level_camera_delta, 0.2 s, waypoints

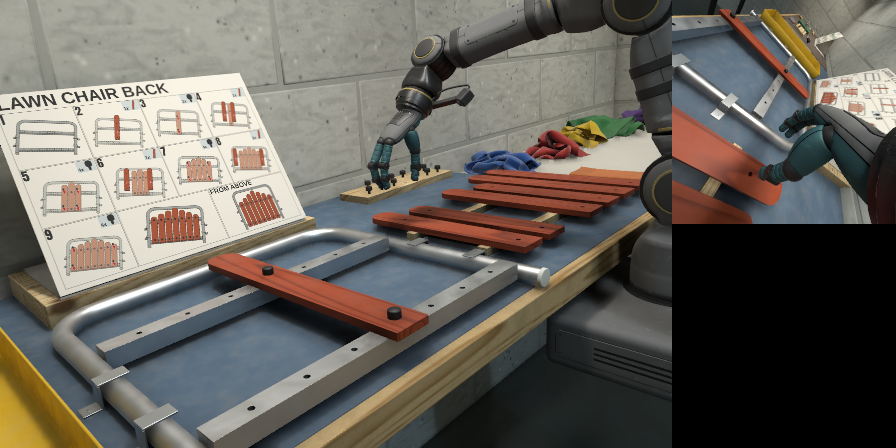R 90 186 903, 0 100 0, -83 0 -56, 55, tips 13 6 105, 20 73 105, 5 73 105. Base. Camera 289, -3 27 96, 100 10 0

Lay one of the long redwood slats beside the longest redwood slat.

R558500548501497499499t500500500i501500501m499500500 B500500500
